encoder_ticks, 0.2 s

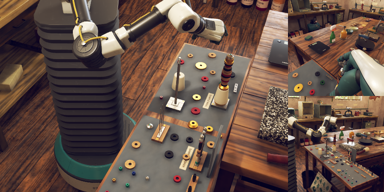R joints 18 64 110 83 -63 30, 501 -349 1188, 10 56 -83, 99 0 12, 70, tips 15 -11 123, 16 104 124, 6 43 75, -10 40 66, -21 39 60. Torso joints 451. Base. Camera 242 -1447 1895, 1 74 -67, 100 -1 1
2258,2779,3305,2998,1328,2390,70,15,-11,123,16,104,124,6,43,75,-10,40,66,-21,39,60,451,0,0,2048

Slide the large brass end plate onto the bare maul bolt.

2276,2674,3305,2937,1260,2327,52,15,2,124,16,91,125,6,43,75,-10,40,66,-21,39,60,451,0,0,2048
